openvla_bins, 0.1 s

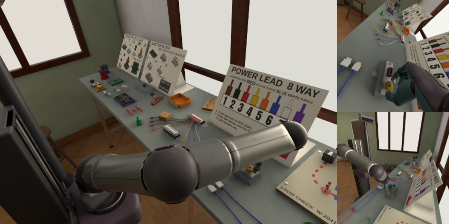R 287 187 744, 13 84 52, -32 -46 83, 16, tips 16 25 124, 15 69 125, 6 43 69, -10 41 61, -22 40 55. Base. Camera 650, -12 -84 -53

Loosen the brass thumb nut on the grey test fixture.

128 128 128 134 164 151 46 128 128 128 128 128 128 128 128 127 128 128 128 128 128 128 128 128 128
